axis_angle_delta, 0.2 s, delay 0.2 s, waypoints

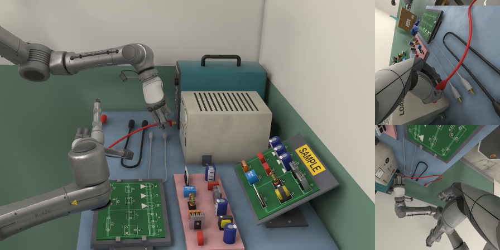R 516 19 224, 6 88 47, -26 47 -84, 104, tips 9 -10 133, 25 112 135, 7 113 135, -11 113 131. L 719 350 74, 45 15 -88, -1 99 17, 16, tips 16 -35 134, 25 -68 136, 7 -67 134, -11 -47 60. Base. Camera 604 -1140 723, 12 91 -40, 99 -11 4

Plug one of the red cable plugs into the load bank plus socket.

right position: 0.0 0.1 0.0; index: 0.0 0.0 0.0; ring: 0.0 0.0 0.0
left position: 0.2 0.1 -0.6; rotation: 0.47 -0.46 -0.75 0.2; gripper: 0.1; thumb: 0.0 -1.5 -0.5; index: -0.1 0.8 -0.3; middle: 0.0 0.6 -0.2; ring: 0.0 0.1 0.0
base: 0.0 0.0 0.0
